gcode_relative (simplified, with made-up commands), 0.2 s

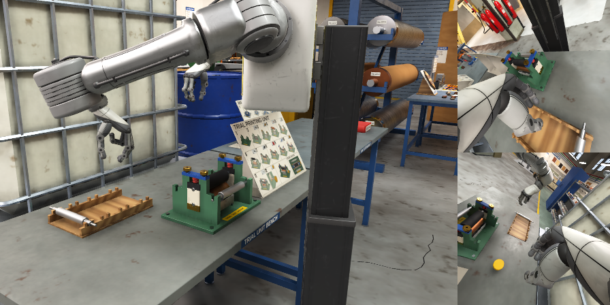R 409 -454 346, 0 0 -100, 57 82 0, 32, tips 15 26 134, 26 74 136, 7 75 136, -11 43 71. L 528 27 222, 18 10 -98, 82 53 21, 32, tips 15 -27 134, 25 -74 136, 7 -75 135, -11 -44 71. Base. Camera -38 1046 539, 19 -95 -26, -98 -21 2

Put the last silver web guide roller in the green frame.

T2 G91 G1 X-0.4 Y0.1 Z0.0 A0.0 B0.0 C0.0 S32.1
M100 (base) 26.2 -16.1 4.9
